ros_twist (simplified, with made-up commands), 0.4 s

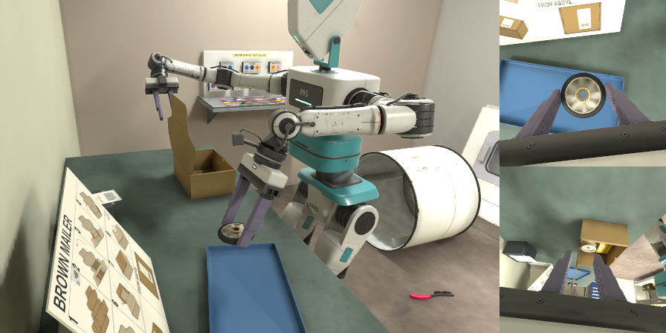R 558 -311 199, 2 71 -71, -100 2 0, 41. L 593 433 118, 41 0 -91, -1 -100 -1, 82. Base. Camera 883 1075 554, -41 -83 -37, -90 43 4

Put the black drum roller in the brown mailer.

right_twist: {linear: {x: 0.000, y: 0.000, z: 0.000}, angular: {x: 0.00, y: 0.00, z: 0.00}}
right_gripper: {position: 0.041}
left_twist: {linear: {x: -0.087, y: -0.221, z: 0.012}, angular: {x: 0.00, y: 0.01, z: -0.25}}
left_gripper: {position: 0.076}
cmd_vel: {linear: {x: 0.000, y: 0.000}, angular: {z: 0.000}}
